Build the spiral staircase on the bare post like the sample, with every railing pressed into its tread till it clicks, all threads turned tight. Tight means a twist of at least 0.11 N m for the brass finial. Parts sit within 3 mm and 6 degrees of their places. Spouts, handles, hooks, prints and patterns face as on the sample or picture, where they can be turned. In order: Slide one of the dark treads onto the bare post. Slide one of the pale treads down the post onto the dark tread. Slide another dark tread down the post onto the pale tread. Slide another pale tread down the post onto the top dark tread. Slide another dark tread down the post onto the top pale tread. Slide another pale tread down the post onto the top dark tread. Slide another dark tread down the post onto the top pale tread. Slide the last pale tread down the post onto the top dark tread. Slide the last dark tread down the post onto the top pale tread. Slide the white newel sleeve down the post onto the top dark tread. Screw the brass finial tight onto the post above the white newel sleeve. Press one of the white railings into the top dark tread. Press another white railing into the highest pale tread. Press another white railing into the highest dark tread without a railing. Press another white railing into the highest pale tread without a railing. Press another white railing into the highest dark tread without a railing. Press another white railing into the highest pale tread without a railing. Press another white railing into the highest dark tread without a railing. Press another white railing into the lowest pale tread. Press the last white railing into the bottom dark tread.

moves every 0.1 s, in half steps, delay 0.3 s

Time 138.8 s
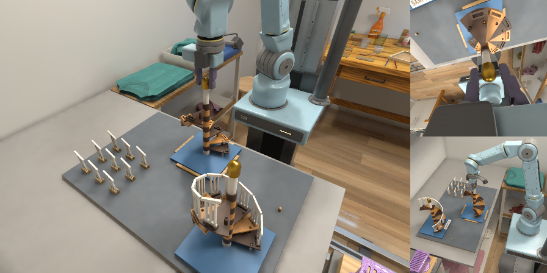C540 R502574392500600500411500546032e544491455

R497500511500402500500
R494500513497400499500
R493500511497400499500
R491500509500400500500e490502514
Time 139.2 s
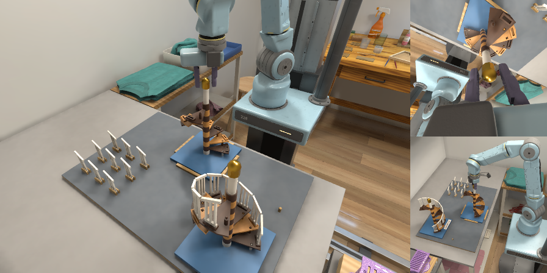C540 R503574395500600501404500473032e545490457

R490498508500402500500e485502513
R487500506500404500500
R489500504498414501500
R492500501498436501500
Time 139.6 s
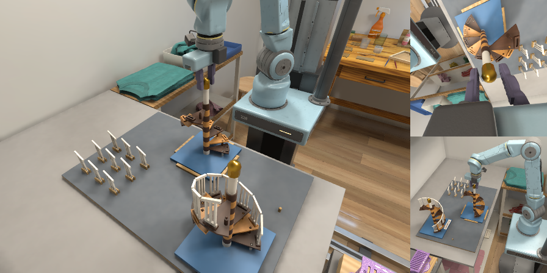C540 R501574397500600500448500415032e543490460

R494500502500460500500
hold
R500500500500496500500
hold
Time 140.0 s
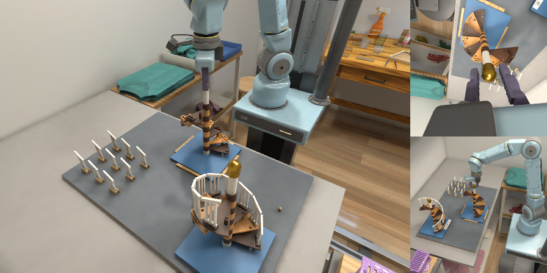C540 R499574398499600500501500400032e541491461

hold
R498500494
R499500492499500498468
R500500494
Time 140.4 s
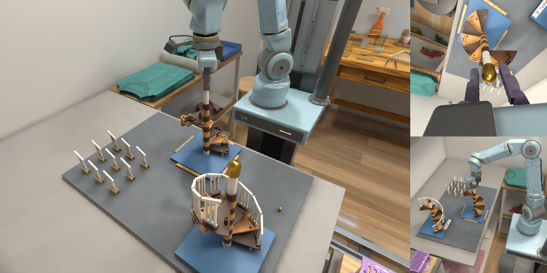C540 R499574398499600500506500400032e541491461

hold
hold
hold
hold
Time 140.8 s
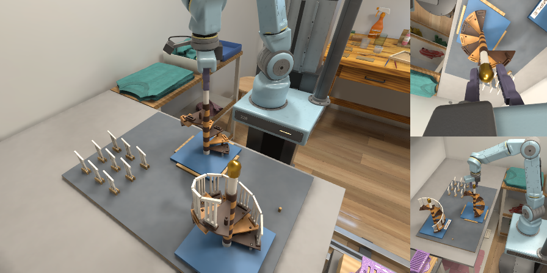C540 R499574397500600499506499400023e540491460

R500500500500502500500
R502500499500512500500
R503500501500528500500
R504500501501552502500
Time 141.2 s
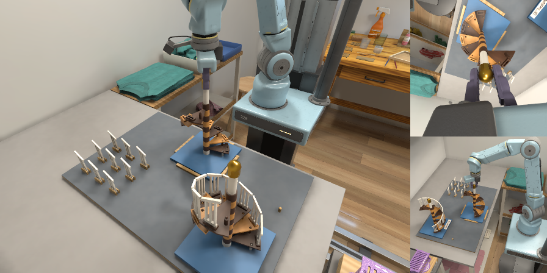C540 R499574397500600499506499400022e540491460

R506500500501574502500
R508500497501588502500
R509500495500596500500
R506500494500600500500
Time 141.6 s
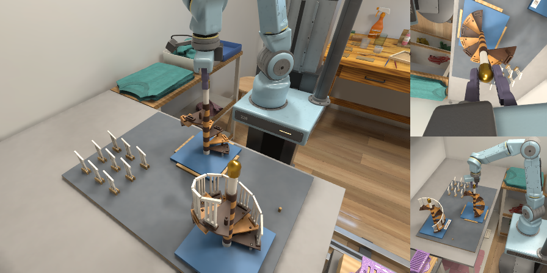C540 R499574397499600499476499403022e542490459

R506500494501600502500
R504500492503600501500
R503500491500600500500
R501500491500600500500
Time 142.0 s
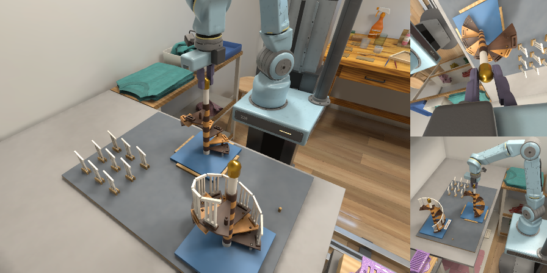C540 R501574396499600500418499443022e544490458

R499500492500600500500
R497500492502600499500
R496500493502600499500
R496500493503602501500
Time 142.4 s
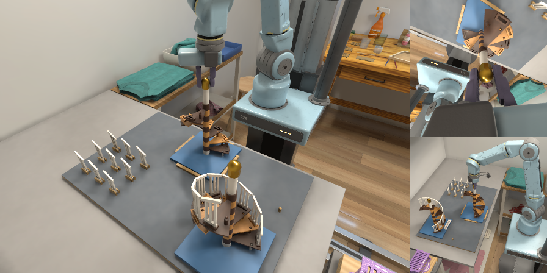C540 R501574394499600500401499514022e545490455

R494500494503602501500
R492500496501604502500
R491500497501604502500
R491500499502606499500e494502496
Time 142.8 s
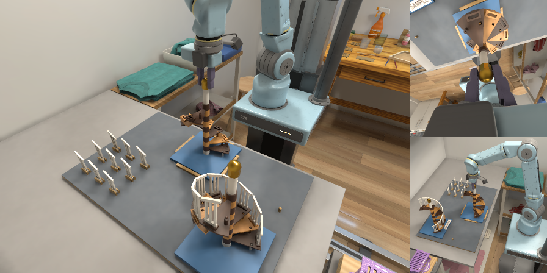C540 R500574392500600501438499578022e544491453

R490500501502604499500
R491500503502606499500
R493500504503606501500
R494500506503606501500
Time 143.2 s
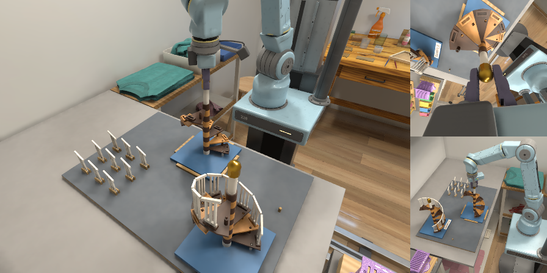C540 R498574391501600501511499599022e544491451

R494500508500606500500
R495500510500608500500
R497500511500602500500
R499500511500594500500
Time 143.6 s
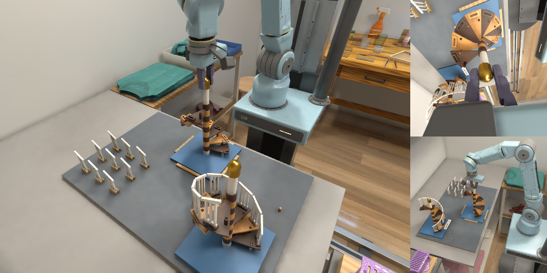C540 R497574392501600501578499563023e545491450

R501500508501576502500
R501500504500552500500
R501500504500530500500
R501500502
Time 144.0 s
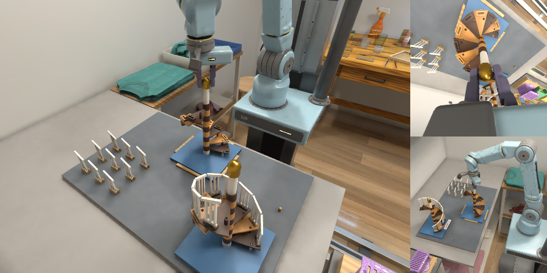C540 R496574394501600500600499497023e547491450

hold
hold
R501500502501512502500
R501500502501524502500
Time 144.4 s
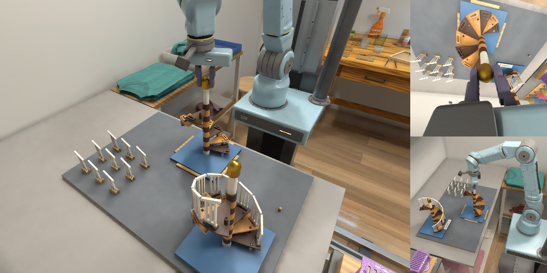C540 R496574395501600500598499478022e547491450

R501500504501540502500
R504500505500552500500
R504500505500546500500
R503500503500534500500
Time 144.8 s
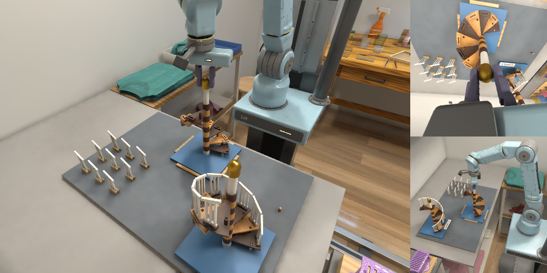C540 R496574395500600500594500467022e548491450

R500500500500518500500
R500500500
hold
hold
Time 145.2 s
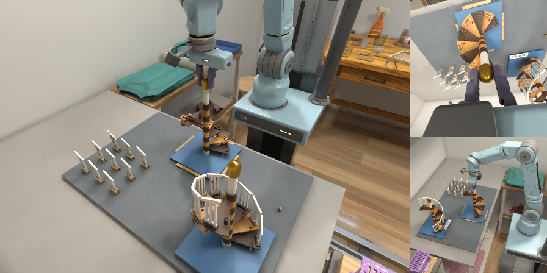C540 R497574396500600500581500441022e549490450

R500500500500502500510
hold
hold
hold
R498500501
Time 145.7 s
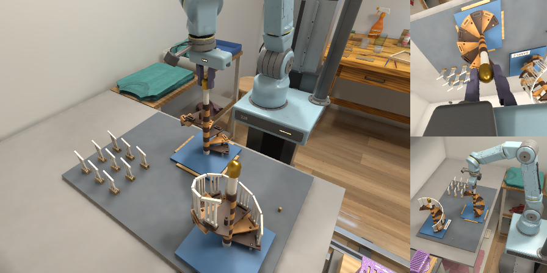C540 R496574396500600500580500440027e549490450

R495500504
R495500504
R497500503
hold
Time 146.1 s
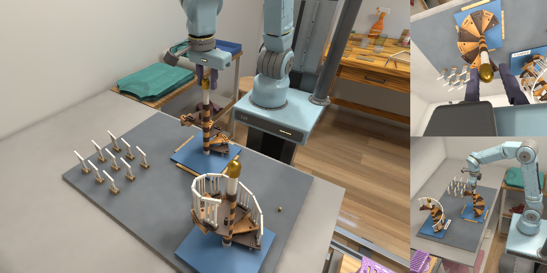C540 R496574396500600500580500440032e549490450

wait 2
R500496500
R500482500e497484503
R500466500e497466503
R500454500e499456503
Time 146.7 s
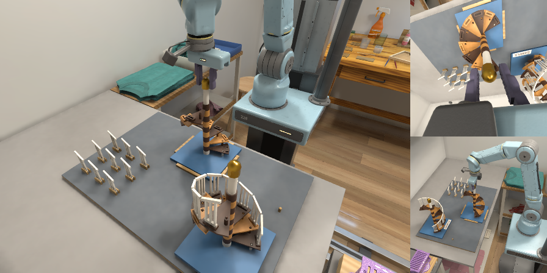C540 R496574397500600500580500440032e549490450

R502448499e503456503
R500452500e503458501
R500458500e500460500
R499462498e500460500
